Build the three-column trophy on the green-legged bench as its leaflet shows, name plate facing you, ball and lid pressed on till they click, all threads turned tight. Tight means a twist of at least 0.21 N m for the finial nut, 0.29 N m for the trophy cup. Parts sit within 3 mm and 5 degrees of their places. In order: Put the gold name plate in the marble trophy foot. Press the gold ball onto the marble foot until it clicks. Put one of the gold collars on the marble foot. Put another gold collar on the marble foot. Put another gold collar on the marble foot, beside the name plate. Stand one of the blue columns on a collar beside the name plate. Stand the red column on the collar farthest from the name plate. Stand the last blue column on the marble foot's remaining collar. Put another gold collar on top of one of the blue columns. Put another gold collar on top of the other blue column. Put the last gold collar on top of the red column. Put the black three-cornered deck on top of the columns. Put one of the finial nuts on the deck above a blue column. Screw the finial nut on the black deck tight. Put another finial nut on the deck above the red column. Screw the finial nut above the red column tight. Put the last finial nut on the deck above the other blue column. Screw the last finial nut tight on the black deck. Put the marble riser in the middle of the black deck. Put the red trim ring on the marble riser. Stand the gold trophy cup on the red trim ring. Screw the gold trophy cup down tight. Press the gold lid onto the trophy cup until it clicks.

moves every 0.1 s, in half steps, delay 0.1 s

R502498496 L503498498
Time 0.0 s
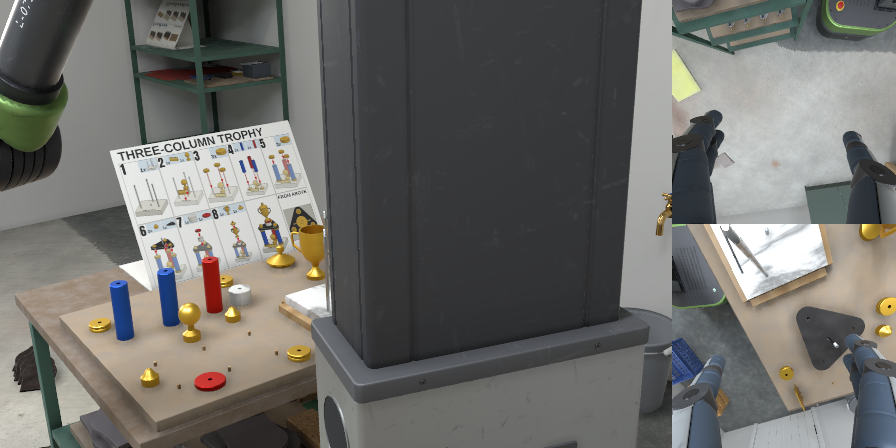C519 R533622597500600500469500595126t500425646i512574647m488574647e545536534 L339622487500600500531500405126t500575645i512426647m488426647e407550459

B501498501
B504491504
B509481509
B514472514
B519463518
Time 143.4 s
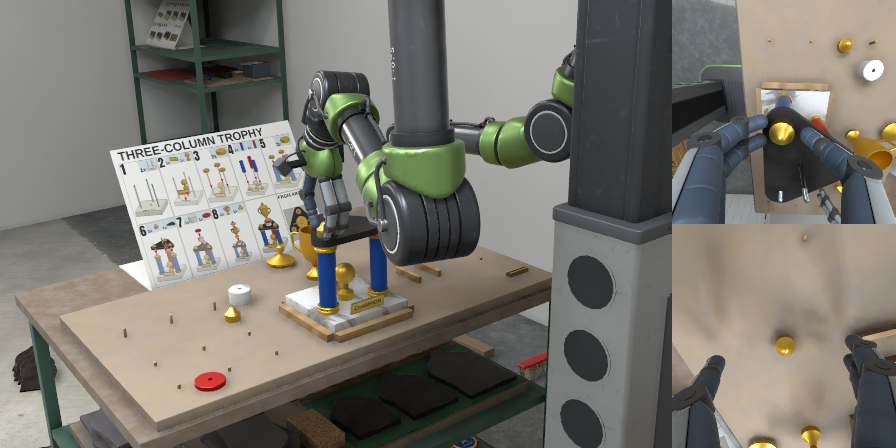C519 R523648653500600500542500409126t500425645i512574647m488574647e588578574 L488614569501600499448502586036t500527645i512474646m488474646e521581475

L535492494495474496500
L561496493497464500500
L571498476500456500500
L562500456500452500500
L530500442500452500500
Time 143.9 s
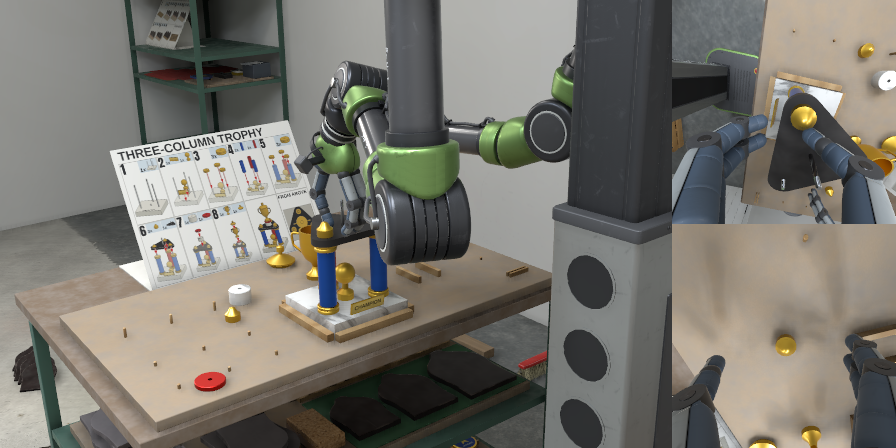C519 R523648653500600500542500409126t500425645i512574647m488574647e588578574 L497612568503600497432504573039t500530646i512474646m488474646e520581475

L494500440499452498500
L456500463499450498500t500499500
L439500497499450498500
L444500538500450500500
L460500561498452501500t500501500
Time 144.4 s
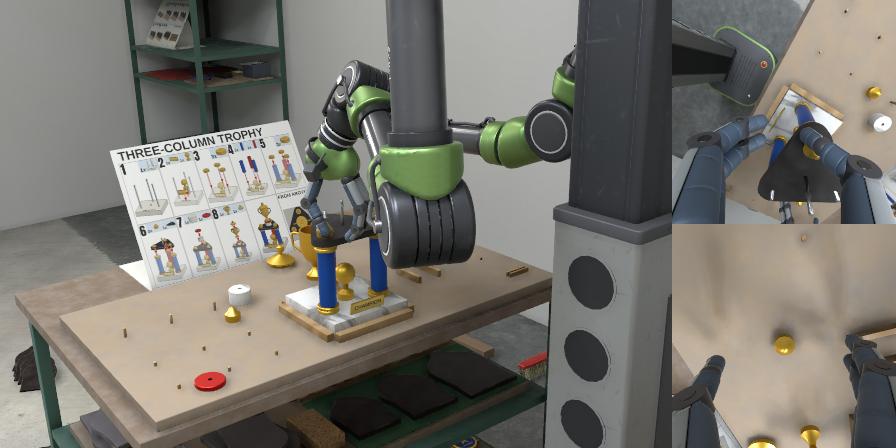C519 R523648652500600500542500409126t500425645i512574647m488574647e588578574 L493613560505600498412505547036t500526645i512474646m488474646e520581471

L480500554500458503500
L490500534500462503500
L497500512501460504500
L498500501501456504500
L498502497501452504500
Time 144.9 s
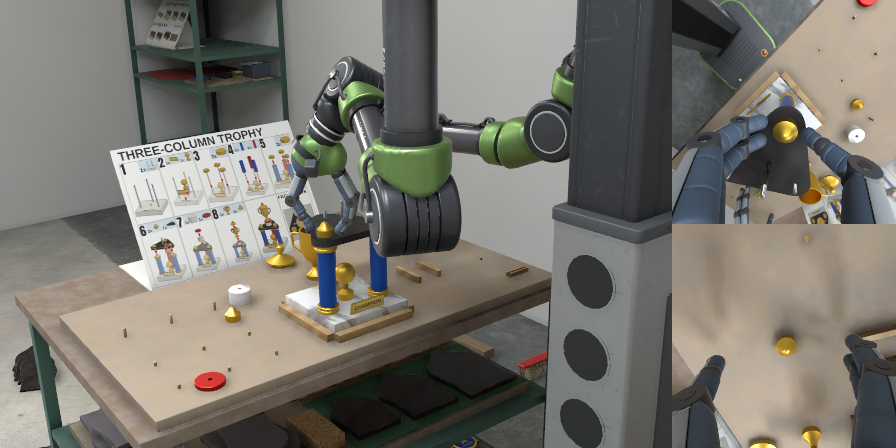C519 R523648653500600500542500409126t500425645i512574647m488574647e588578574 L489613569504600499402504520037t500527645i512474646m488474646e518582484

L496502498501452504500
L496502501501450504500
L496502501499452506500
L498502501498458504500
L499502498498466504500
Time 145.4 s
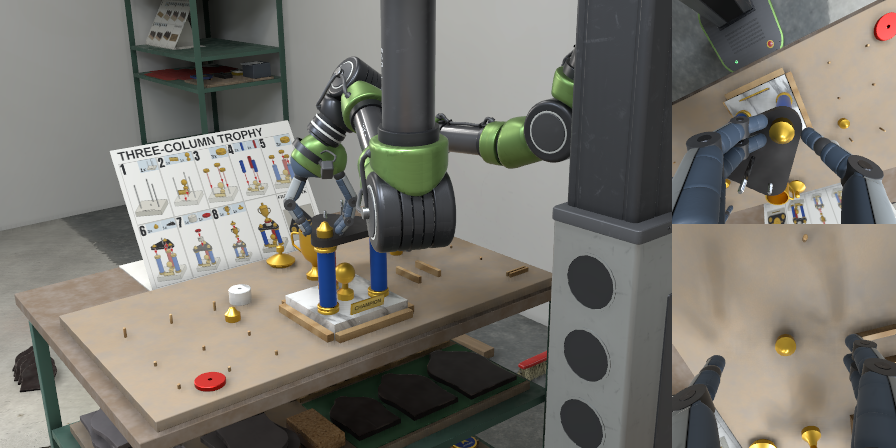C519 R523648653500600500542500409126t500425645i512574647m488574647e588578574 L488614569501600500401501487037t500527645i512474646m488474646e517582488

L500502497500478503500
L500500497
hold
hold
hold
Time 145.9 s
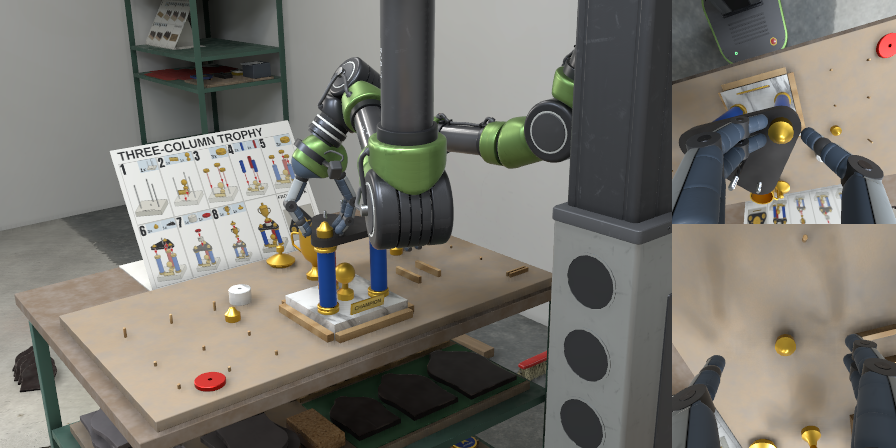C519 R523648653500600500542500409126t500425645i512574647m488574647e588578574 L488614569500600500403500475037t500527645i512474646m488474646e517582491

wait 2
Lt500495500i500504500m500504500
Lt500488500i500511500m500511500
Li500511500
Lt500497499i500502500m500502500
Lt500490495i500508497m500508497
Lt500480490i500516493m500515494
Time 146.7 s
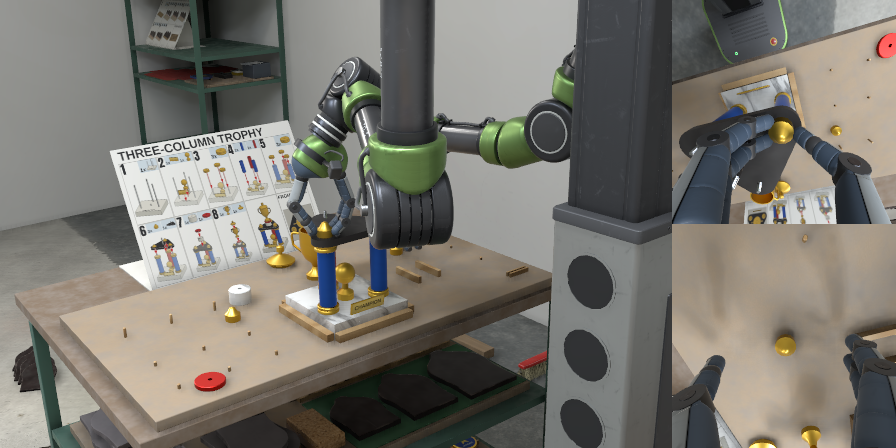C519 R523648653500600500542500409126t500425645i512574647m488574647e588578574 L488614569500600500403500475020t500518645i512481647m488481646e517582491

L500498497500504500500t500474486i500522490m500521491
L502498499500522500500
L502496499500544500500t500475487i500523490m500521491
L502496499500560500500
L503496498500566500500
